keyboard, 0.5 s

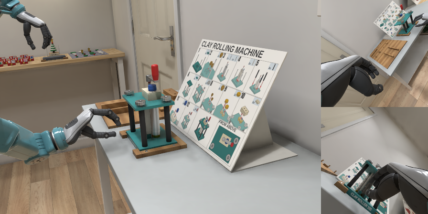R -161 336 925, 86 42 30, 40 -91 13, 20, tips 15 30 125, 24 64 126, 6 64 126. L -497 128 1374, 0 100 0, -100 0 -6, 27, tips 15 -26 124, 24 -68 125, 7 -68 125. Base. Camera 393, -2 29 96, 100 8 0

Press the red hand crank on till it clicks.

R> a19 r1 s7
